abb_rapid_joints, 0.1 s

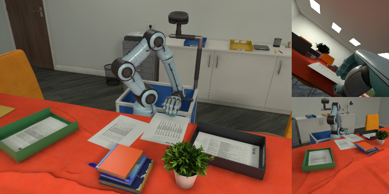R joints -135 -37 80 114 133 -108 -17, 327 197 9, 82 -1 -58, 58 -1 82, 23, tips 18 35 148, 25 76 149, 5 75 149, -15 74 145, -33 77 130. Camera 1535 404 730, -86 -27 -44, -30 95 1
MoveAbsJ [-134.6,-37.4,80.4,113.9,132.7,-107.8,-16.8], vmax, fine, tool0;
g_MoveTo 22.6;
Set_thumb [18.1,35.1,147.8];
Set_index [25.3,76.3,149.0];
Set_middle [4.7,74.7,149.1];
Set_ring [-14.8,73.9,144.6];
Set_little [-32.9,77.4,130.1];

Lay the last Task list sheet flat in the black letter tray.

MoveAbsJ [-134.3,-37.9,79.0,114.9,132.1,-108.4,-17.6], vmax, fine, tool0;
g_MoveTo 14.9;
Set_thumb [18.1,38.1,147.8];
Set_index [25.3,72.3,149.0];
Set_middle [4.7,69.8,149.1];
Set_ring [-14.8,70.4,144.6];
Set_little [-32.9,72.4,130.1];
